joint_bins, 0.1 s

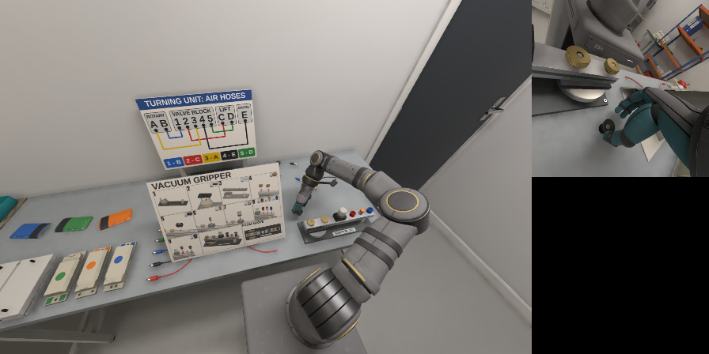R joints -110 -64 -109 94 -30 87 -118, 394 -90 895, 0 0 -100, -59 80 0, 36, tips 13 15 105, 18 63 106, 3 64 106. Torso joints 545. Base. Camera 18 141 1518, 68 -15 -72, -21 -98 0

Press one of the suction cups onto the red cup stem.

126 125 125 128 125 125 128 113 128 128 128 128 128 128 128 128 128 128 128 128 128
